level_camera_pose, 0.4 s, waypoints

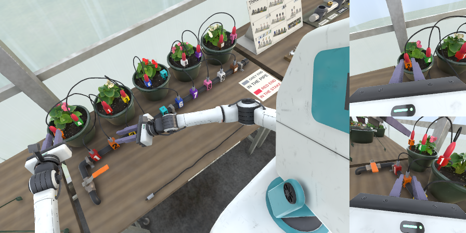R -332 725 394, -93 37 1, 0 -1 100, 30. L -555 616 360, -44 37 82, 88 2 47, 26. Base. Camera 813, -10 83 55, 99 12 0
R417681349407537501500499600030 L361654340456537582588502547026 B500500500

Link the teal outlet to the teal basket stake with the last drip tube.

R450677352424565497488491599030 L383655328471561573596522520026
